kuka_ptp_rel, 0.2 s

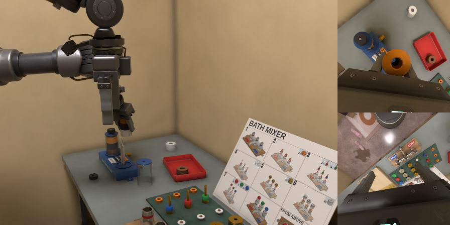R joints 144 -4 -139 90 -35 53 -173, 525 -49 427, 0 0 -100, 0 100 0, 110. L joints 95 -7 106 107 51 -16 56, 487 581 182, 22 41 -89, 88 -47 0, 45. Torso joints 845. Base. Camera 630 -770 623, 2 96 -27, 100 -3 -2

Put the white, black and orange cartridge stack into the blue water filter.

R: PTP_REL {A1 -0.05, A2 -0.23, A3 0.03, A4 -0.24, A5 -0.03, A6 0.14, A7 0.05}
L: PTP_REL {A1 1.89, A2 -1.90, A3 -0.59, A4 4.99, A5 2.91, A6 -1.80, A7 -7.04}
L: GRIP(37.8)
